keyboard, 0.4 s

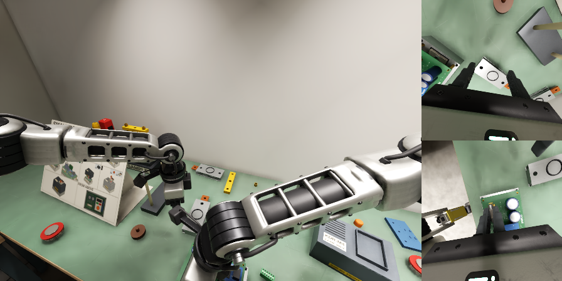R -40 424 167, -32 94 12, 35 0 94, 8. L -100 424 336, 0 100 0, -17 0 99, 71. Base. Camera 524, 0 50 87, 100 0 0

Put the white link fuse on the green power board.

R> f7 w1 x8
